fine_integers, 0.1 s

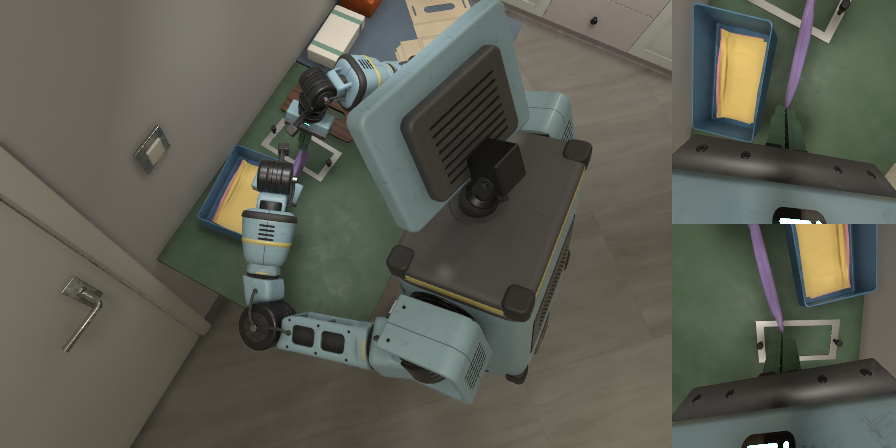R 518 -130 148, 9 22 -97, 99 11 12, 1. L 499 28 150, 15 -19 -97, -98 -12 -13, 2. Base. Camera 160 440 1302, 14 -33 -93, -88 -47 3
51844,-12989,14801,-20196,-22806,-3488,56,49907,2768,15020,22867,-20554,3756,156,0,0,0

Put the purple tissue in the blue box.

51845,-13021,14797,-20194,-22807,-3496,29,49911,2737,15024,22882,-20554,3768,0,0,2565,19
